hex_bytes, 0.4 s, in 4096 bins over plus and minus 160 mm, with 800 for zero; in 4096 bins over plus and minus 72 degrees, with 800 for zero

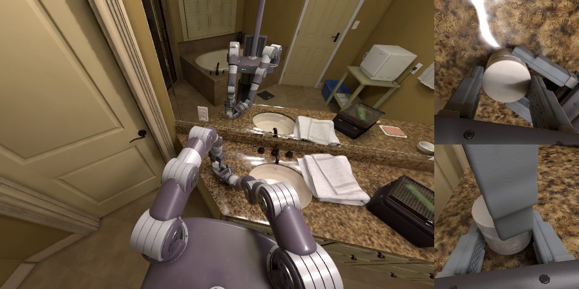R -1 873 540, -58 35 74, 78 0 62, 55. L -5 831 547, 0 100 -1, 82 0 -57, 57. Camera 1762, 0 76 65, 100 0 0

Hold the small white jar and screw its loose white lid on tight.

8008008008008008008427FC7FB8317FD7FE7657F9
